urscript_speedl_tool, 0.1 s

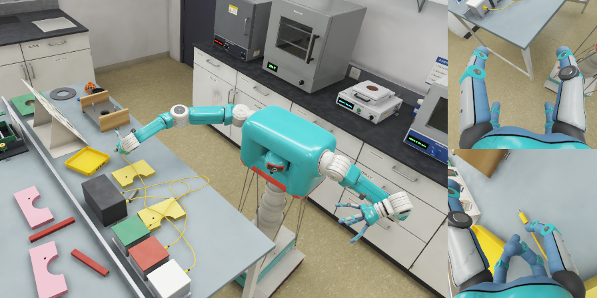R -445 1164 1433, -40 69 60, 40 72 -57, 67, tips 0 -98 105, 15 0 123, 0 -17 79, -15 0 123. L 566 1026 893, -78 62 3, -29 -40 87, 126, tips 0 73 123, 73 0 123, 0 -73 123, -73 0 123. Base. Camera 1214, 5 61 79, 100 -8 0

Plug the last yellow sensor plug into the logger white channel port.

speedl(in_tool([-0.011, 0.006, 0.116, 0.00, 0.06, 0.07]), a=5) # right
rq_move(119) # right
set_thumb([0.000, 0.000, 0.000]) # right
set_index([0.000, 0.000, 0.000]) # right
set_middle([0.000, 0.000, 0.000]) # right
set_ring([0.000, 0.000, 0.000]) # right
speedl(in_tool([0.000, 0.000, 0.000, 0.00, 0.00, 0.00]), a=5) # left
rq_move(0) # left
set_thumb([0.000, 0.000, 0.000]) # left
set_index([0.000, 0.000, 0.000]) # left
set_middle([0.000, 0.000, 0.000]) # left
set_ring([0.000, 0.000, 0.000]) # left
set_base([0.000, 0.000, 0.00])
